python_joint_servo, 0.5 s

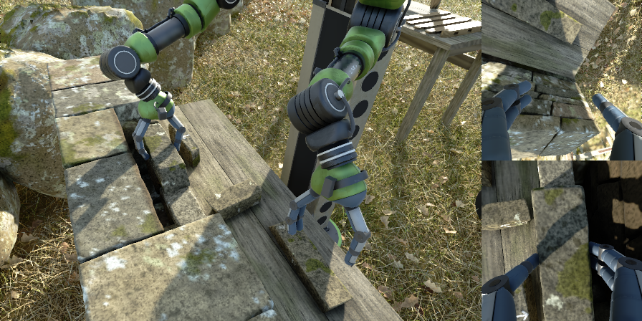R joints -21 20 56 25 -105 13, 482 18 860, 8 30 -95, 100 1 9, 67, tips 0 -40 145, 12 45 147, -12 44 147. L joints 31 -21 109 -48 -66 -86, 318 465 927, 23 24 -94, -31 94 16, 94, tips 0 56 145, 12 -54 147, -12 -55 147. Torso joints 799. Base. Camera 619 676 1389, -38 -65 -65, -88 46 5
right.servo_j([-0.368, 0.343, 0.980, 0.438, -1.827, 0.235])
right.gripper.move(0.067)
right.move_thumb(0.000, -0.040, 0.145)
right.move_index(0.012, 0.045, 0.147)
right.move_middle(-0.012, 0.044, 0.147)
left.servo_j([0.547, -0.367, 1.902, -0.842, -1.146, -1.502])
left.gripper.move(0.094)
left.move_thumb(0.000, 0.056, 0.145)
left.move_index(0.012, -0.054, 0.147)
left.move_middle(-0.012, -0.055, 0.147)
torso.move(0.799)
base.move(0.000, 0.000, 0.000)

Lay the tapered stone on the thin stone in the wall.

right.servo_j([-0.369, 0.341, 0.983, 0.439, -1.829, 0.238])
right.gripper.move(0.094)
right.move_thumb(0.000, -0.056, 0.145)
right.move_index(0.012, 0.056, 0.146)
right.move_middle(-0.012, 0.055, 0.146)
left.servo_j([0.546, -0.367, 1.903, -0.842, -1.147, -1.502])
